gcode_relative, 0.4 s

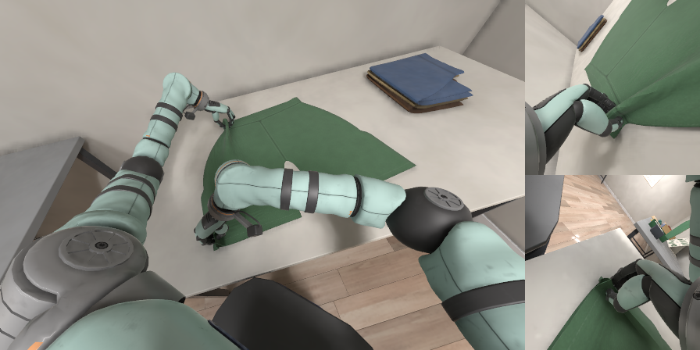R 232 243 11, 0 0 -100, -73 68 0, 1, tips 13 40 98, 18 51 103, 4 55 102. L 597 467 13, 0 0 -100, -74 67 0, 6, tips 14 -33 102, 18 -50 104, 4 -54 104. Base. Head 28 42. Camera 196 42 448, 46 35 -81, 45 -88 -12

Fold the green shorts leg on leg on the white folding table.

T1 G91 G1 X2.2 Y-2.5 Z0.3 A0.0 B0.0 C0.0 S35.1
T1 M100 (thumb) -0.8 -19.9 4.7
T1 M100 (index) 1.3 13.8 2.5
T1 M100 (middle) 0.0 4.7 1.5
T2 G91 G1 X1.0 Y-0.9 Z-0.7 A0.0 B0.0 C0.0 S0.0
T2 M100 (thumb) 0.3 -4.1 -2.1
T2 M100 (index) -0.4 4.6 -1.4
T2 M100 (middle) 0.7 3.5 -0.7
